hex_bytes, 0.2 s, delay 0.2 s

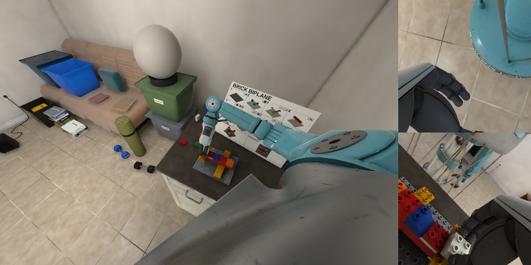R 32 540 365, -4 100 2, -41 0 -91, 25, tips 14 27 124, 21 67 125, 4 68 125. L -175 941 -318, 34 72 -60, 44 -69 -58, 52, tips 15 -13 124, 21 -80 125, 4 -80 125. Base. Head -34 49. Camera 1534, 0 75 66, 100 0 0

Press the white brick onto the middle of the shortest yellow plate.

80080E7F6806803867E4380080080080080080080080080080080080080080080075B800800800800800800800800800800800800800800
